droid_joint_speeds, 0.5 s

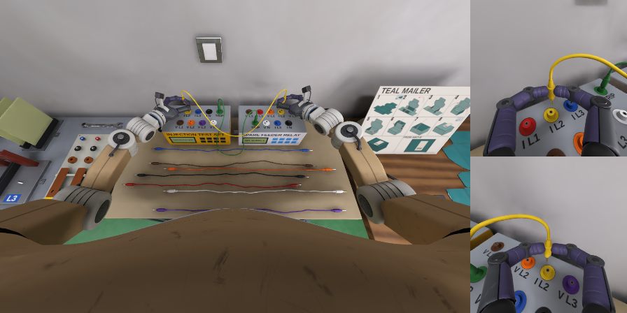R joints 22 18 -15 77 -23 -16 113, 610 -209 183, 85 39 -35, 42 -91 -1, 6, tips 0 -12 130, 0 10 130. L joints 19 19 -15 74 -20 -6 111, 606 222 181, 88 -41 -24, -42 -91 0, 6, tips 0 15 131, 0 -7 132. Torso joints 672. Base. Head 0 63. Camera 78 0 671, 45 0 -89, 0 -100 0

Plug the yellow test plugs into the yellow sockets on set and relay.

[-0.04, 0.00, 0.00, -0.07, 0.03, 0.10, -0.05, 1.00, 0.000, 0.000, 0.000, 0.000, 0.000, 0.000, 0.00, -0.01, -0.01, -0.12, 0.01, 0.11, -0.04, 1.00, 0.000, 0.000, 0.000, 0.000, 0.000, 0.000, 0.000, 0.000, 0.000, 0.000, 0.00, 0.00]
